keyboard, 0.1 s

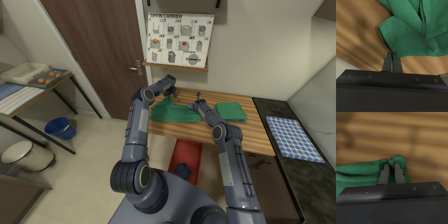R 219 699 671, 2 76 65, 100 -1 -3, 12. L 2 665 762, -6 95 31, -87 10 -48, 2. Base. Head 29 49. Camera 718, 0 75 66, 100 0 0

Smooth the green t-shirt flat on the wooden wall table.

R> x4 L> x1
